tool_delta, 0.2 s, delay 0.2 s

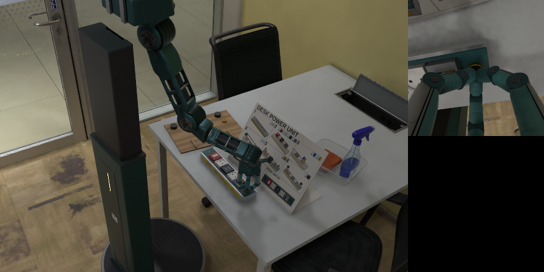R 213 1254 1259, 1 100 -1, -15 -1 -99, 0, tips 0 -8 151, 7 4 150, -6 4 150. Base. Camera 1323, 2 62 78, 100 -2 0

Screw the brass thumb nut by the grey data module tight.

R500500499500499409500t500507496i491495495m509494494 B500500500
